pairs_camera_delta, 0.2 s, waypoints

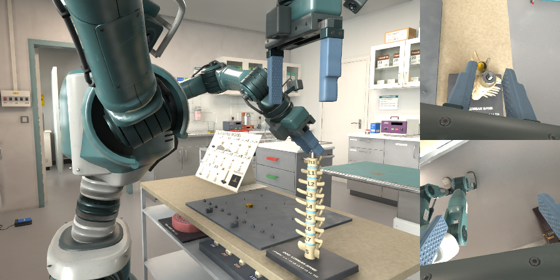R 125 -64 414, 1 100 10, 32 9 -94, 110. L 245 21 699, 67 68 30, 32 9 -94, 32. Base. Camera 1233, -1 -100 -10

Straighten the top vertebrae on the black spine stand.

R: position x=+0 y=+0 z=+0 | L: position x=+0 y=+3 z=+0 rotation rx=+0.0 ry=-6.7 rz=-0.7 | base forward=+0 left=+0 turn_left=+0.0
